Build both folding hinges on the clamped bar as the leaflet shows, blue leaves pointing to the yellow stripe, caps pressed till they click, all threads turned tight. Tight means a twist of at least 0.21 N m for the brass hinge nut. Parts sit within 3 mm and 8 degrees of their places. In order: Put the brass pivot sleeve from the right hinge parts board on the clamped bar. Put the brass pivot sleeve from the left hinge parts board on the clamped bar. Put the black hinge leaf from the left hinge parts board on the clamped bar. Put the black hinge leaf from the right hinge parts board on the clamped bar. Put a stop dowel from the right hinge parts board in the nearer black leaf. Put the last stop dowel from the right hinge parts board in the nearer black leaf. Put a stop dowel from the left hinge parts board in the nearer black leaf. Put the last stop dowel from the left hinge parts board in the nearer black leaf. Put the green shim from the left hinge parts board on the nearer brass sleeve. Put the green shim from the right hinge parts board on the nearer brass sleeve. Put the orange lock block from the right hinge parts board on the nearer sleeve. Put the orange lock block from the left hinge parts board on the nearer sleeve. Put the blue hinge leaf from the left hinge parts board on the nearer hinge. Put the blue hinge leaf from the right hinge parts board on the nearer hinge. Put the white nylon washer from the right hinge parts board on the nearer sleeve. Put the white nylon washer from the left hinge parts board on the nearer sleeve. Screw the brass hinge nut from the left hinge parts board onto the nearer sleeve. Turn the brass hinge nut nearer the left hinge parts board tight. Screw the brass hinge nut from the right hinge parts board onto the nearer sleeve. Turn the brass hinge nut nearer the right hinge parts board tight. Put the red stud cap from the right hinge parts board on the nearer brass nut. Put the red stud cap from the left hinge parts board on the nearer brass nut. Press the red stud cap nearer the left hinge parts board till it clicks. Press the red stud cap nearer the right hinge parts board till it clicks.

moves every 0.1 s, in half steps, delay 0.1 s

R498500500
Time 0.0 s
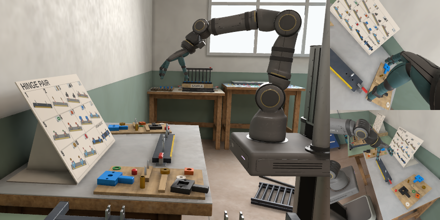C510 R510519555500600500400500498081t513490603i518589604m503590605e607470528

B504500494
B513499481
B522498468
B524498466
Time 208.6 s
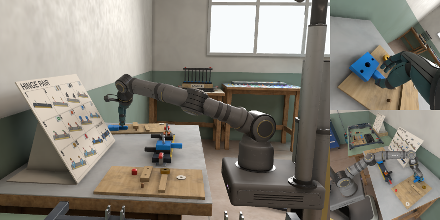C510 R453575588500600500487500599027t513520605i520559605m506560605e528540526

R500518502
hold
hold
R500500500
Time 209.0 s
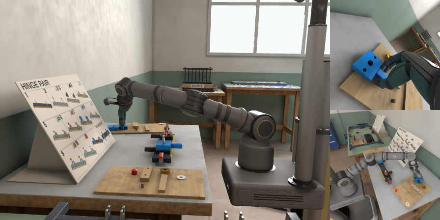C510 R453578588500600500488500599028t513519605i520559605m506560605e527541526

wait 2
Rt500506500i500495500m500495500
hold
Ri500495500m500495500
Rt500505500i500495500m500495500
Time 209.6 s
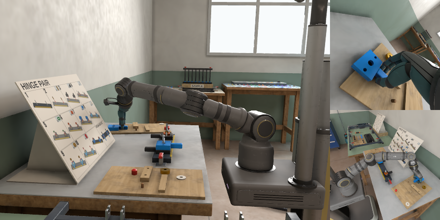C510 R453578588500600500488500599020t513523605i520555605m506556605e527541526

Rt500505500i500495500m500495500
Rt500503500i500495500m500495500
Rt500506498i499498499m500498499
Rt501515495i499494498m499495497
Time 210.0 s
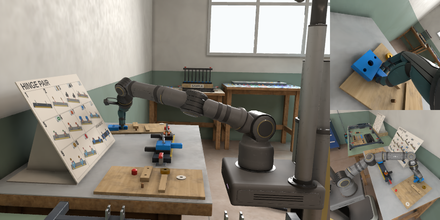C510 R453577588500600500488500599015t513525605i520552606m506552606e527541526

Rt503524490i498490496m499491495
Rt503524490i498489496m499489495
Rt503524490i498487495m499488495
hold
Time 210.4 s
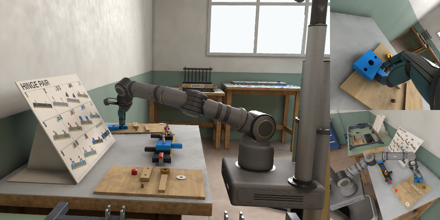C510 R453578588500600500488500599012t513527604i520552605m505553605e527541526

hold
hold
R500496500
R500488500
R504474499
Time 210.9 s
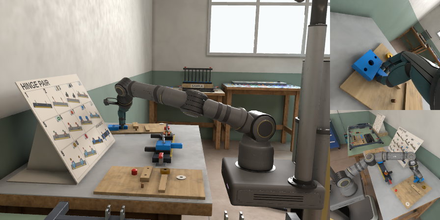C510 R453577588500600500488500599012t513527604i520552605m505552605e527541526

R509456496500502500500
R529438481500504500500
R557426460500506500500
R585428440500508500500
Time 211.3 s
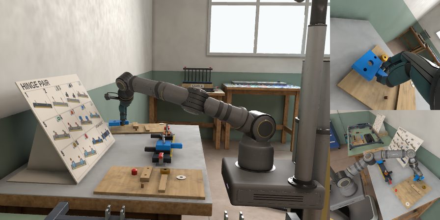C510 R455570586500600500489500599012t513527604i520552605m505552605e528539525

R604440425500510500500
R615456418500510500500
R621468417500510498500
R622476417500510498500
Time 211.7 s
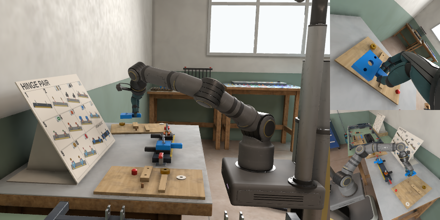C510 R471560574499600500494500600012t513527604i520552605m505552605e538529507

R622482417500510498500
R622486415500510498500
R624490414500510498500
R617494418500510498500
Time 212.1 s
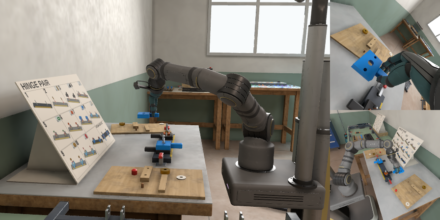C510 R491558560499600500499500600012t513527604i520552605m505552605e555525490

R606500426500508498500
R587504441500506498500
R566508456500506498500
R544512469
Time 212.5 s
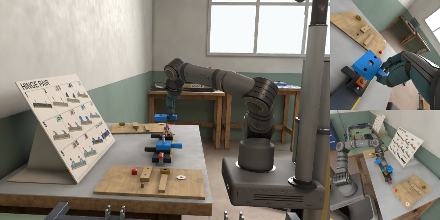C510 R508558548500600500503500600012t513527604i520552605m505552605e572527479

R525512482
R512510491
hold
hold
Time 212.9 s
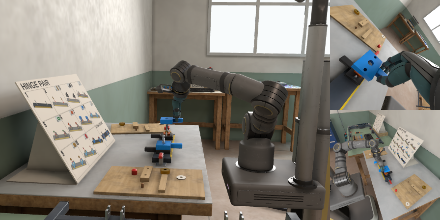C510 R513559544500600500505500600012t513527604i520552605m505552605e578529476

hold
R498500502
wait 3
R500500502500500502500t502523491
R502504502501500506500
R502508502504500507500
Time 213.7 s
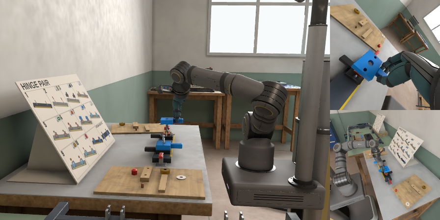C510 R513560544500600500505500600012t512527604i520552605m505552605e578529476

R502512502
R500514502
R498514502
R498514502
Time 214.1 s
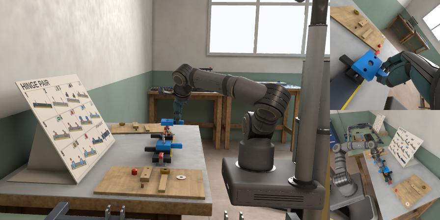C510 R513562544497600502505498600012t512527604i520552605m505552605e580531475

R498514502
R500514502
R500514500
R500514500
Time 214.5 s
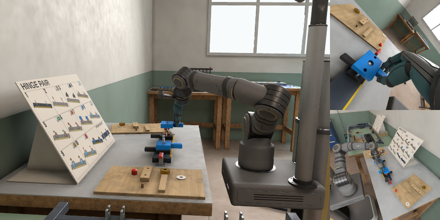C510 R513564544497600502505498600012t512527604i520552605m505552605e580531475

R498514502e497510495
R498514502
R498514502
R498514502
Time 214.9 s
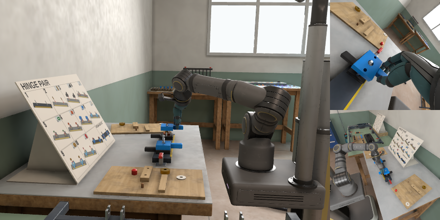C510 R513567544497600502505498600012t512527604i520552605m505552605e580533474

R500514502
R500514502
R498514502498498500500
R498512502
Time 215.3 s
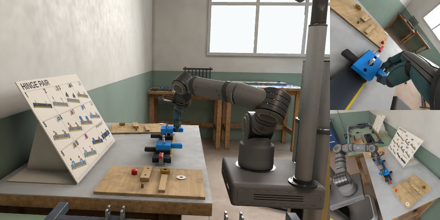C510 R513569544497600502505498600012t512527604i520552605m505552605e580533474

R498512502
R498512502500498500500
R498512502
R498510502
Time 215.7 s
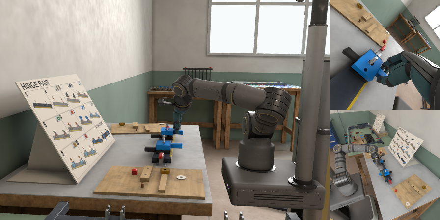C510 R513571544497600501504499600012t512527604i520552605m505552605e580533473

hold
hold
hold
hold
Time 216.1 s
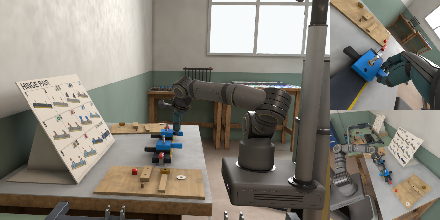C510 R513572545497600501504499600012t512527604i520552605m505552605e581534473

Rt501517494i498491497m500492496
R500502502t500505499i500497499m500497499
Rt500499500i500501500m500501500
R500500502t500499500i500502500m500501500
R498490500t500499500i500502500m500502500
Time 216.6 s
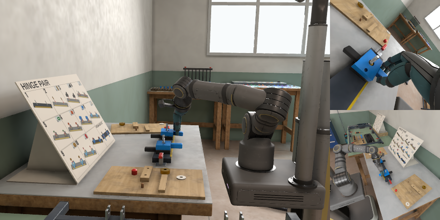C510 R513573545497600501504499600015t512525605i520553605m505553606e581534473

R498478502t500498500i500502500m500502500
R498458502t500493500i500506500m500506500
R500444502
R500440502t501496500i500504500
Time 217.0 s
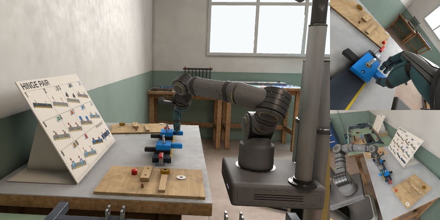C510 R513568545497600501504499600023t512521605i520557605m505557606e581533474

R498448502
R498466502
hold
hold
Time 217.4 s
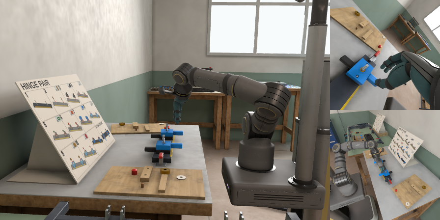C510 R513560545497600501504499600028t513519605i520559605m505560606e580530475

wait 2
Rt500499500i500502500m500499499
Rt500493501i499509502m500492495
Rt500483501i496519501m499480480
Rt500475499i494525499m500479468
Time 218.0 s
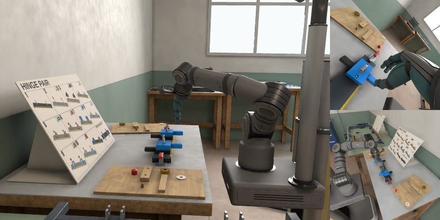C510 R513560545497600501504499600032t513516605i520565607m505555603e580530475

Rt500477498i494521497m499486467
Rm500495476
Rm501498490
Rt500497499m501499495
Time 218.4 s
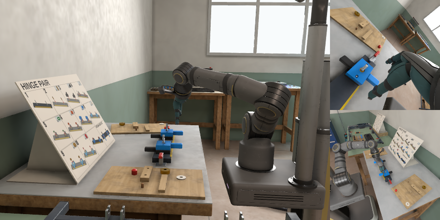C510 R513560545497600501504499600059t512491604i513588604m504537566e580530475

Rm501500497
R497496507t500507500i499494501
R496488517t500512497i499489497
R492484539500498500500t500515491i500488493e478488511
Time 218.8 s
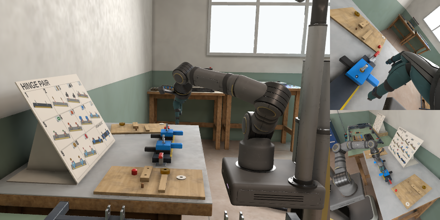C510 R513560545497600501504499600055t512493604i513585605m505537563e580530475

R486484565500496502500t500513487i500491489
R480490591t500508492i500494492
R475496614499494504500t500505500i500495499m500500499
R472502629499494504500t500500499i500499498m499500500
